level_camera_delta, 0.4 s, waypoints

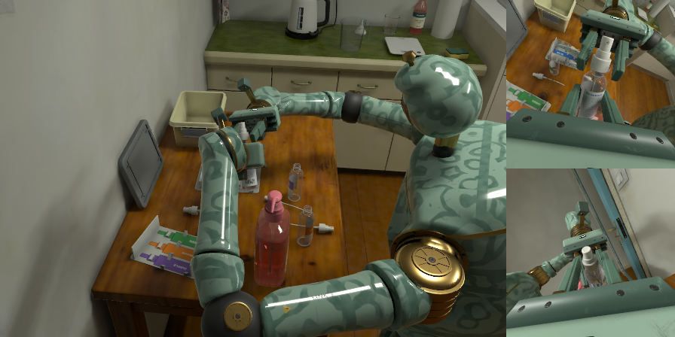R -14 541 824, -26 -13 -96, -94 27 22, 38. L -8 585 795, 19 64 74, 98 -20 -8, 37. Base. Camera 1618, 1 60 80, 100 -1 0

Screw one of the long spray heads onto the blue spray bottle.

R500497501561470501500 L500500500500500500495 B500500500
